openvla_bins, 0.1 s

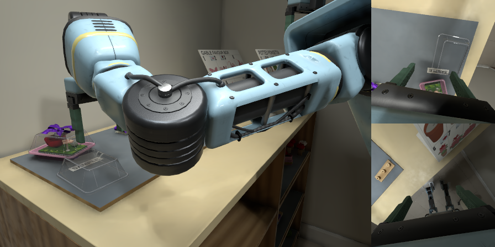R 371 -273 790, 0 96 28, 90 -12 41, 110. L -186 17 552, 1 96 30, -66 23 -71, 88. Base. Camera 259, -1 -96 -28

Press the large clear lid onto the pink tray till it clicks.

128 128 128 128 128 128 255 125 132 116 128 129 129 203 128 128 128
